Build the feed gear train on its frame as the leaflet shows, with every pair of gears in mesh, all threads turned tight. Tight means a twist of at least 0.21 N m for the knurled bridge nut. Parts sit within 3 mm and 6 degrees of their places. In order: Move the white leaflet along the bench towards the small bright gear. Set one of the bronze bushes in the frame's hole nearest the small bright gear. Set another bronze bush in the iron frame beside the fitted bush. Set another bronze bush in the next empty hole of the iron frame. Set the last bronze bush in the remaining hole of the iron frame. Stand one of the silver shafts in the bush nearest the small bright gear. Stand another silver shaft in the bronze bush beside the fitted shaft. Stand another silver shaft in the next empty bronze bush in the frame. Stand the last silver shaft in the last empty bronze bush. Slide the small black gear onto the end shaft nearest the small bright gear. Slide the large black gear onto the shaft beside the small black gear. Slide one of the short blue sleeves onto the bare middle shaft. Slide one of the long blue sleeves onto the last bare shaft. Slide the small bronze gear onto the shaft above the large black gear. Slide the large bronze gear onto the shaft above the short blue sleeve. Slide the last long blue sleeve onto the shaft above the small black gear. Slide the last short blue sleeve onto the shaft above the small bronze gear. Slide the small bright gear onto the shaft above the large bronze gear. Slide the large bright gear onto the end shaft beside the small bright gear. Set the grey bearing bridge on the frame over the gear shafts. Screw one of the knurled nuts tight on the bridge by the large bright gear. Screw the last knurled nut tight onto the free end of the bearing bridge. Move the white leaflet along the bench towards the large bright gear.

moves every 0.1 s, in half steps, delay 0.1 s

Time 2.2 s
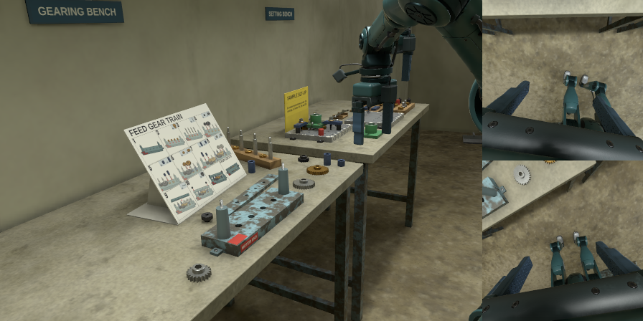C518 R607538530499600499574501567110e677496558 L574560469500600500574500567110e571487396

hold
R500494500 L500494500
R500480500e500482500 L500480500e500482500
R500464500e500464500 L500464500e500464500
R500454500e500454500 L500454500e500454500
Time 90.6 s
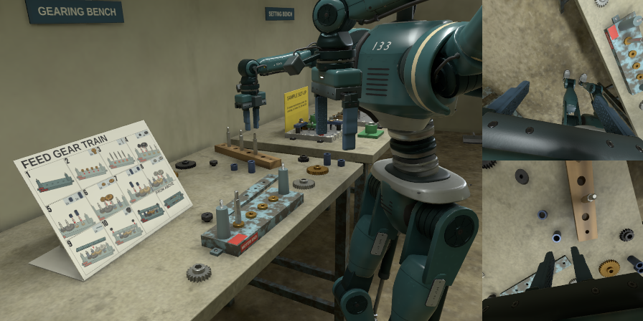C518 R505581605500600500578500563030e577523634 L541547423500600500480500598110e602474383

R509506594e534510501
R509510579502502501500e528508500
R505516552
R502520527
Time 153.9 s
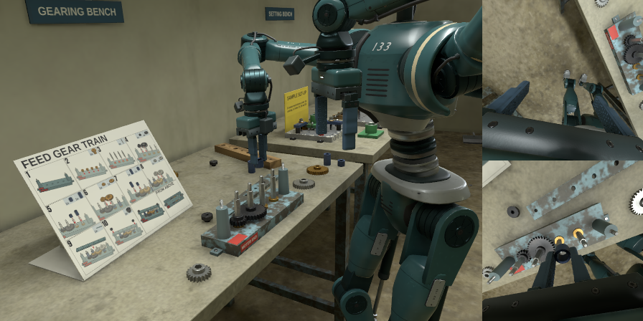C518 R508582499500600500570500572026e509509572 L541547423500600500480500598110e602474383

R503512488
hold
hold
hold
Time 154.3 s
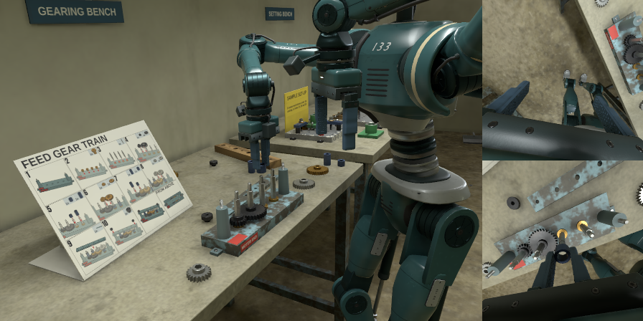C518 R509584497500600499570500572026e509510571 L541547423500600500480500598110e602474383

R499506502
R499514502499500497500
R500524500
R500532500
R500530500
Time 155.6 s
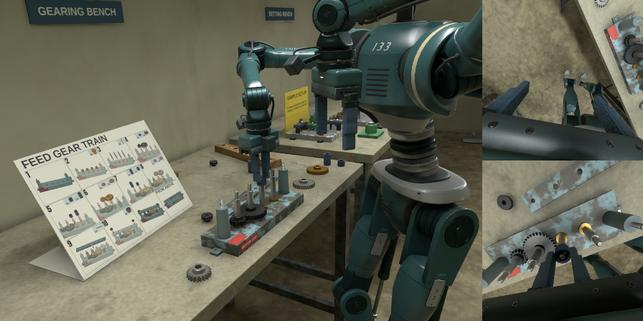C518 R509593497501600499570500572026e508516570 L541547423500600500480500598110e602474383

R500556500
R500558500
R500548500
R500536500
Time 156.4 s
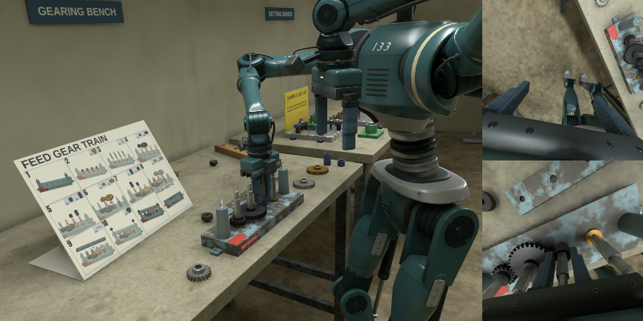C518 R509609497501600499570500572035e508525567 L541547423500600500480500598110e602474383

hold
R500496500
R500478500
R500456500e500468504 Le500500500
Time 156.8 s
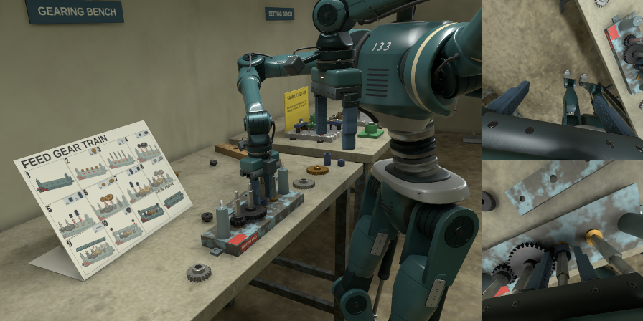C518 R509607497501600499570500572039e508524568 L541547423500600500480500598110e602474383

R500428500
R500410504
R499414530500498500500
R497432561500496500504
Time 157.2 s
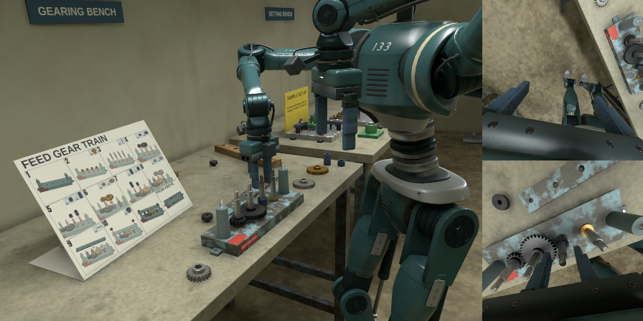C518 R509592498501600499570500572039e509514573 L541547423500600500480500598110e602474383

R497466589500496500500
R494496605500496500500
R494512612502494501500e547502598
R494512612502494501500
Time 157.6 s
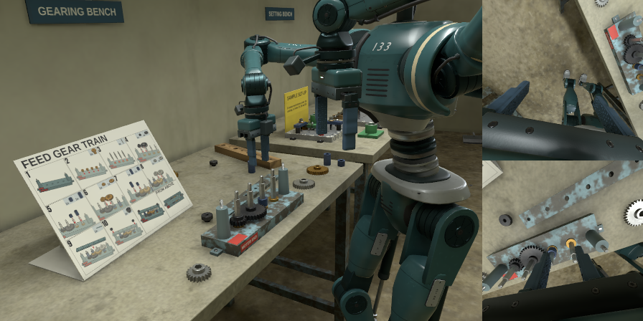C518 R507586518501600499567501574043e517512594 L541547423500600500480500598110e602474383

R495512610500494500500
R494512612501494498500
R494512612503494499500
R495512610502494501500
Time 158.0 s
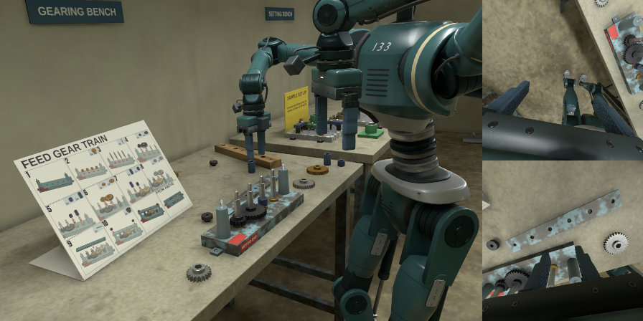C518 R506589542501600499564501577043e532515614 L541547423500600500480500598110e602474383

R495512610502494501500
R494510612
R495510610502496501500
R492512611502494501500
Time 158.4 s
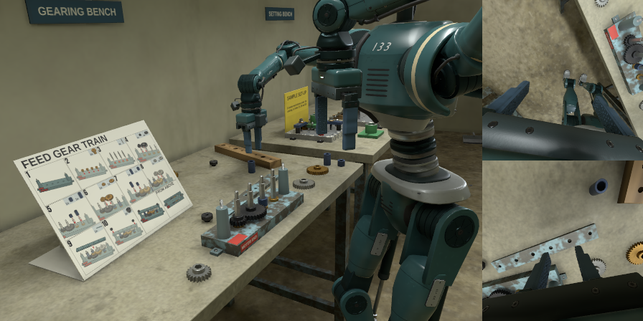C518 R504591569500600500561500580043e551520626 L541547423500600500480500598110e602474383

R493514609500492500500
R494518607500494500500
R495534587502496501500
R496548559
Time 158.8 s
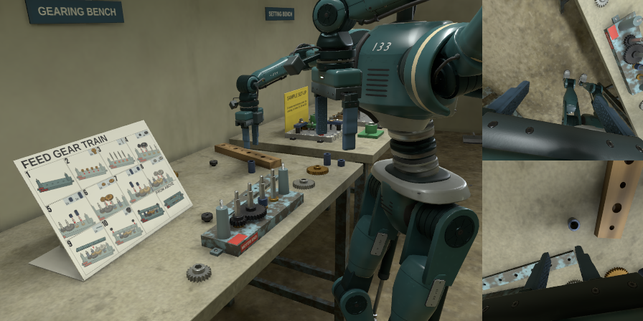C518 R503595589500600499557501582043e564523631 L541547423500600500480500598110e602474383

R498548532
R498538510500498500500
R500520500
R500506500
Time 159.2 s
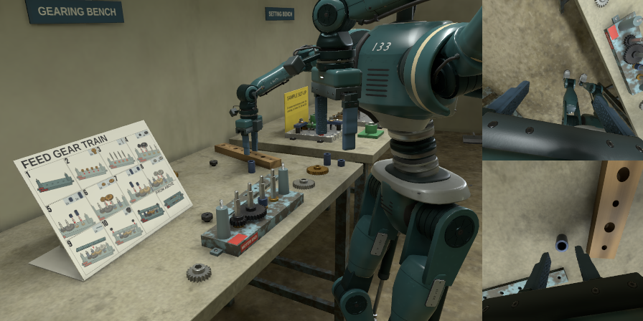C518 R502604595500600500556500583043e564523631 L541547423500600500480500598110e602474383

hold
R500500500
R500502500
R500516500
R498532499
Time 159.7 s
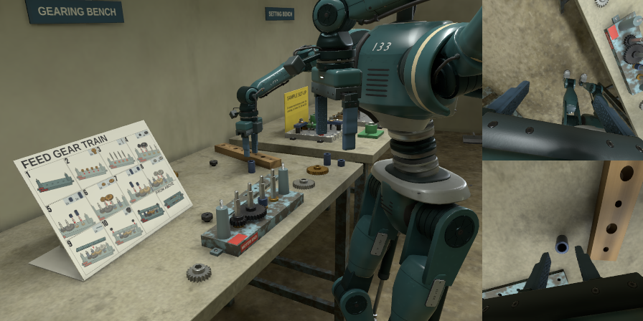C518 R502606595500600500556500583043e563524631 L541547423500600500480500598110e602474383

R498538499
R500538500
R502532501
R502526501
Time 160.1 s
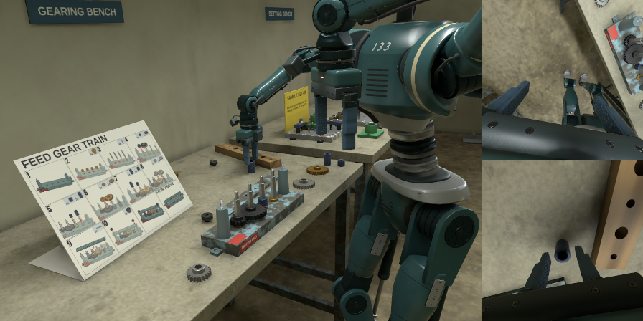C518 R502613595500600500556500583043e560524630 L541547423500600500480500598110e602474383

R500516500
hold
hold
R500500500500500500460
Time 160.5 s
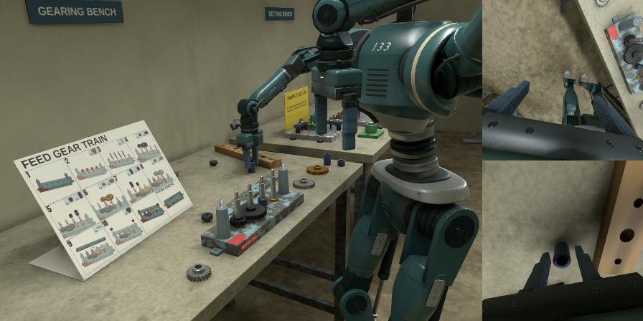C518 R502616595500600500556500583043e559524630 L541547423500600500480500598110e602474383

R500500500500500500460
R500500500500500500461
hold
hold
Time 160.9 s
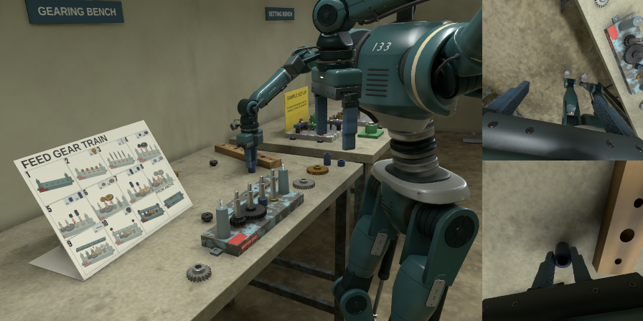C518 R502616595500600500556500583026e559524630 L541547423500600500480500598110e602474383

hold
R500496500
R500480500
R500458496
R503438482
R504428463
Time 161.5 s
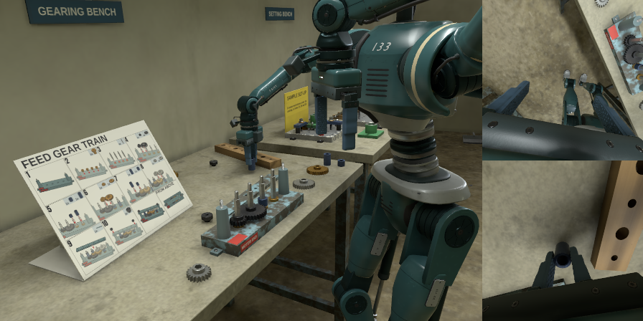C518 R502610594500600500556500583026e562524631 L541547423500600500480500598110e602474383

R510438433
R514454406
R517464393e445486480 Le500500500
R518466391
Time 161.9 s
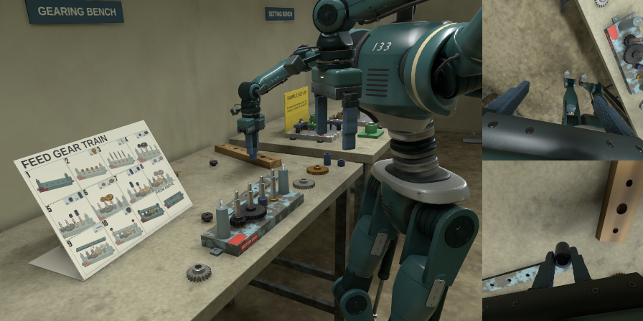C518 R505597578500600500556500583026e556522629 L541547423500600500480500598110e602474383

R518464391
R519466393
R517466393
R517468393e416474436
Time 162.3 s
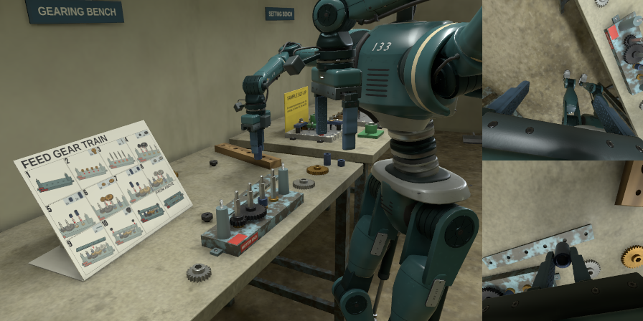C518 R509590555500600500556500583026e540518620 L541547423500600500480500598110e602474383

R518468391e417470428
R517466393e424470422
R517466393
R517466395
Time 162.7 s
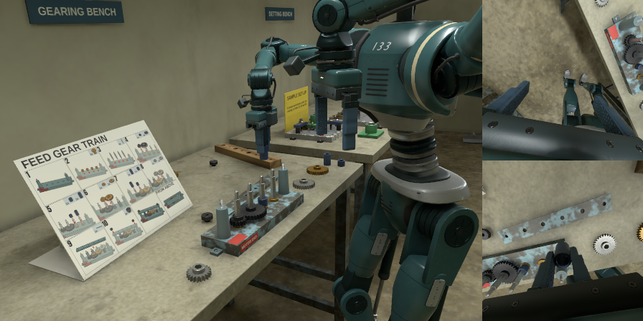C518 R513583532500600500556500583026e523512602 L541547423500600500480500598110e602474383

R515472405
R512480416
R509496441
R505512467
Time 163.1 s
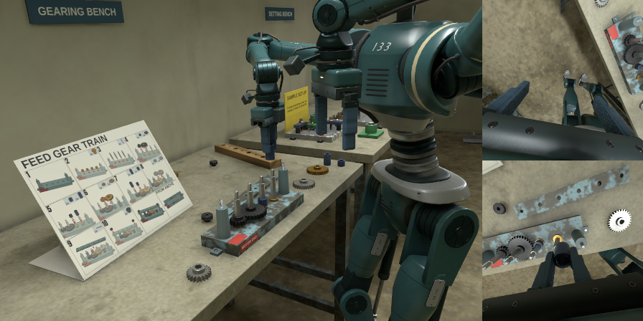C518 R517578512500600500556500583026e513510586 L541547423500600500480500598110e602474383

R501512487
hold
hold
R502510501
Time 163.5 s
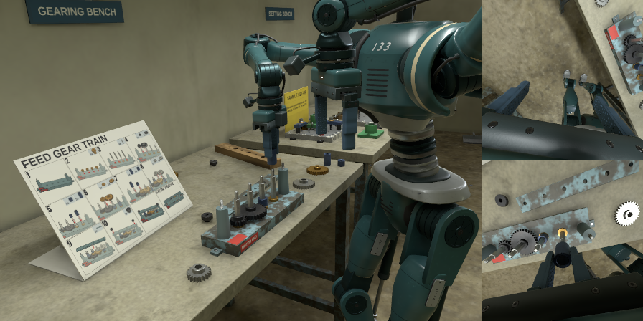C518 R517580509500600499556500583026e513511584 L541547423500600500480500598110e602474383

R502524501
R500532500e497510492
R500534500
R500528500
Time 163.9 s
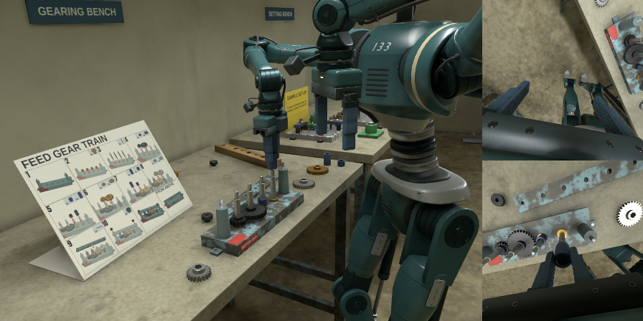C518 R517585509500600500556500583026e512513583 L541547423500600500480500598110e602474383

R500522500
R500516500
R500512500
R500506500
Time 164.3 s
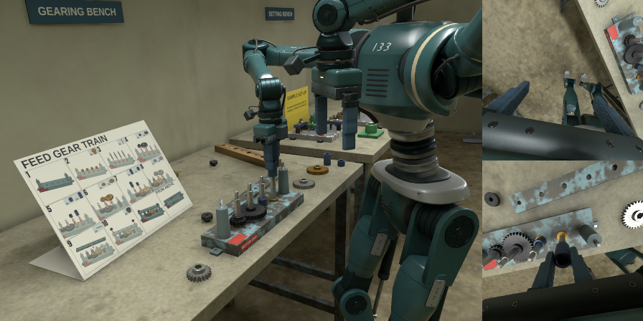C518 R517590509500600499556500583026e512515582 L541547423500600500480500598110e602474383

hold
hold
R500520500
R500542500
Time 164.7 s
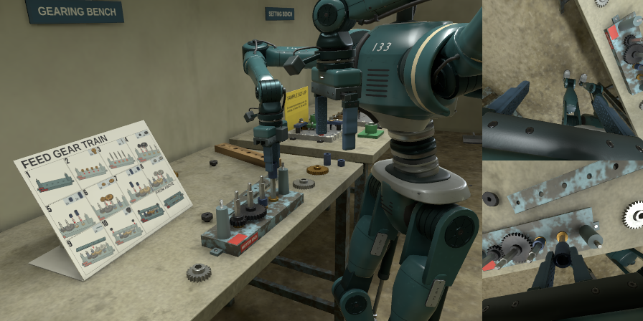C518 R517591509500600499556500583026e511516582 L541547423500600500480500598110e602474383

R500556500
R500556500
R502548501
R500534500
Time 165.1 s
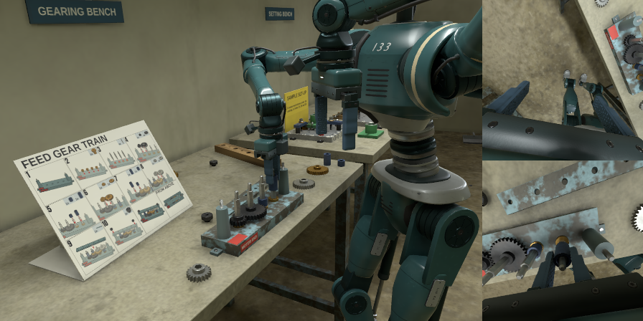C518 R517602509500600500556500583026e511523581 L541547423500600500480500598110e602474383

R500518500
R500508500500500500513
hold
hold
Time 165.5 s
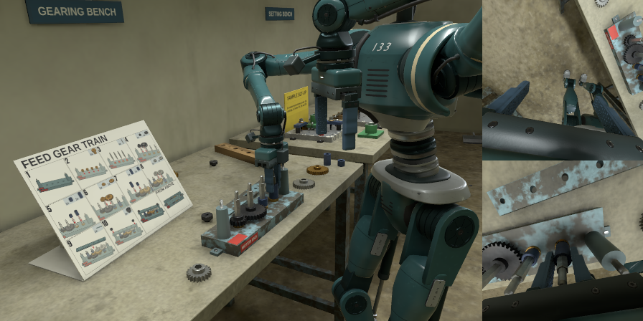C518 R517606509500600500556500583037e510524580 L541547423500600500480500598110e602474383

hold
R500496500
R500480500
R500462500e501472503 Le501500498
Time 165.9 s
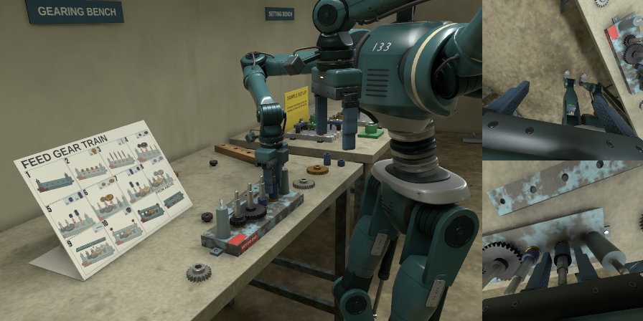C518 R517605509500600500556500583039e511523580 L541547423500600500480500598110e602474383

R497444501
R489436511502500501500
R461456538504498506500
R433484564504496510505
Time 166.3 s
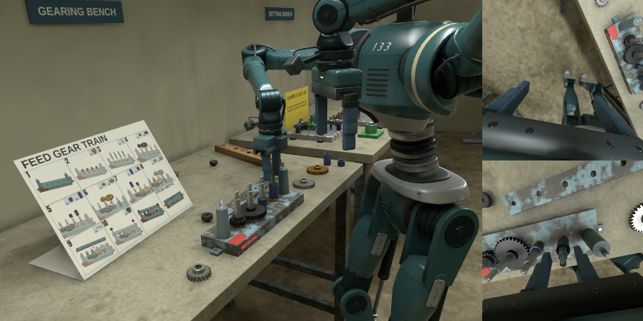C518 R515594511499600500556500583039e512516585 L541547423500600500480500598110e602474383

R417504579506496511500
R414510580506496511500
R416512580508496512500
R417512579508496512500e524494538
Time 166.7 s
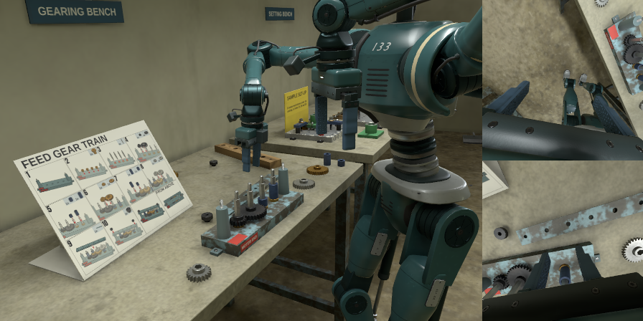C518 R498594527491599504553501585044e518516597 L541547423500600500480500598110e602474383

R415514578508496512500
R414512580508494512500
R417512579506494511500
R416514580506496513500
